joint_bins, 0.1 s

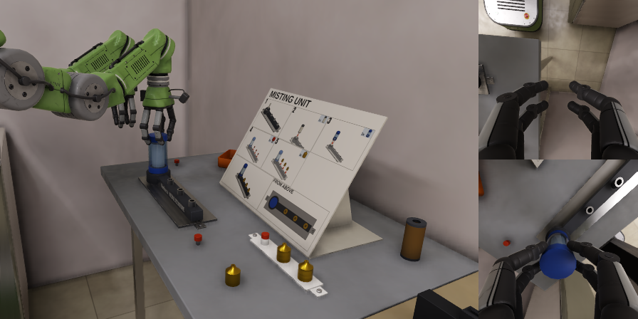R joints -39 40 22 54 65 -154 -122, 523 156 134, 0 0 -100, -70 -72 0, 29, tips 18 -23 145, 18 21 145, -18 30 146, -18 -31 146. L joints 30 3 65 50 106 163 -10, 485 432 128, 0 0 -100, -6 100 0, 32, tips 19 24 147, 18 -24 146, -18 -24 146, -18 24 146. Torso joints 732. Base. Camera 203 -899 418, 46 84 -30, 88 -47 4

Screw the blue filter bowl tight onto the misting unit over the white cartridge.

128 128 128 128 128 128 128 28 128 125 129 128 130 130 128 133 130 128 123 130 128 128 128 128 128 128 128 66 128 128 128 128 128 128 128 128 128 128 128 128 128 128 128 128
